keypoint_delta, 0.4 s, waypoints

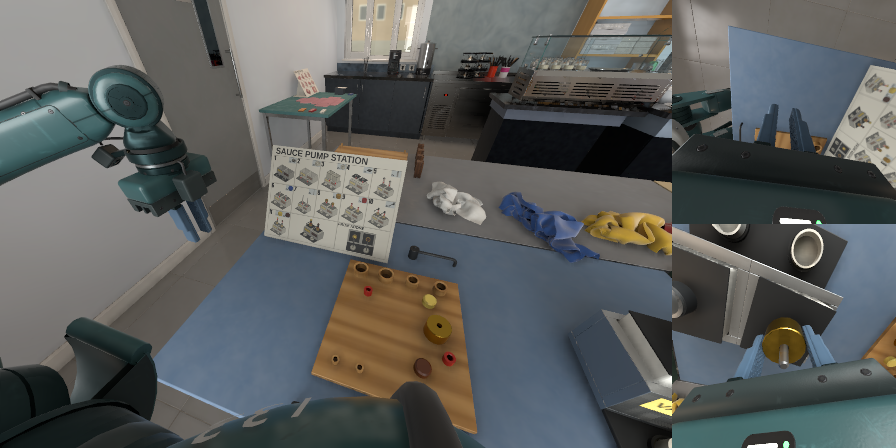R 568 351 149, 0 100 0, -97 0 -23, 52. L -245 259 305, 0 100 0, 34 0 94, 17. Base. Camera 519, 0 63 78, 100 0 0

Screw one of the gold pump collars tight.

R500500500515499504486499496 B500500500
